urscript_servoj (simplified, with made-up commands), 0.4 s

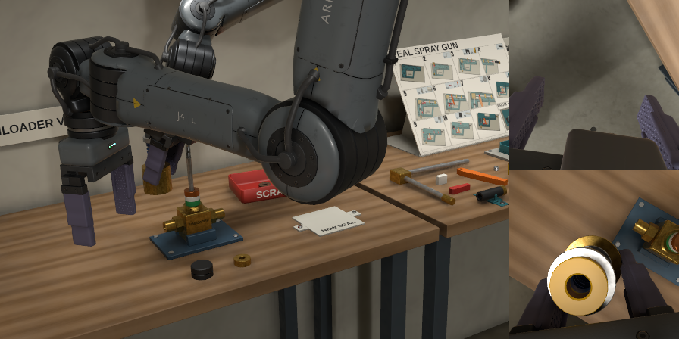R joints 46 39 -77 92 -51 -47 -58, 504 -188 1041, 38 -2 -93, -5 -100 0, 49. L joints 6 -3 -20 95 -4 -102 24, 439 90 1071, 0 0 -100, 0 -100 0, 94. Torso joints 729. Base. Camera -50 794 1421, 34 -88 -33, -94 -34 -5
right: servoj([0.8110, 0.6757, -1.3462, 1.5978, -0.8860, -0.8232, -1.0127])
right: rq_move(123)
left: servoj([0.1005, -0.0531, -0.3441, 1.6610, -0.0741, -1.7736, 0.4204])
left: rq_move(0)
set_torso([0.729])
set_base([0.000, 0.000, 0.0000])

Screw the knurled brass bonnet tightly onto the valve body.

right: servoj([0.8553, 0.8255, -1.2653, 1.7508, -1.0468, -0.7587, -0.9548])
right: rq_move(151)
left: servoj([0.1013, -0.0531, -0.3457, 1.6597, -0.0738, -1.7730, 0.4216])
